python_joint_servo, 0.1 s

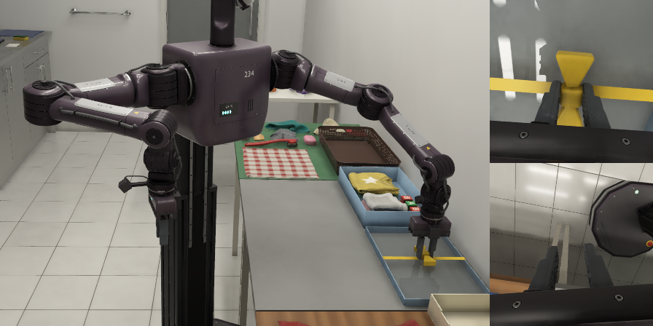R joints 92 95 -101 138 -84 -7 62, 282 -340 1011, 0 0 -100, -94 34 0, 30. L joints 73 41 -106 48 -60 8 -115, 555 413 837, 0 0 -100, 58 81 0, 23. Torso joints 831. Base. Camera 1364 -986 1705, -72 60 -37, 63 78 4
right.servo_j([1.609, 1.660, -1.767, 2.404, -1.464, -0.121, 1.085])
right.gripper.move(0.030)
left.servo_j([1.275, 0.720, -1.853, 0.832, -1.056, 0.141, -2.011])
left.gripper.move(0.023)
torso.move(0.831)
base.move(0.000, 0.000, 0.000)

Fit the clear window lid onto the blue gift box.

right.servo_j([1.609, 1.661, -1.767, 2.405, -1.464, -0.121, 1.085])
left.servo_j([1.286, 0.736, -1.849, 0.860, -1.065, 0.132, -2.005])
left.gripper.move(0.000)
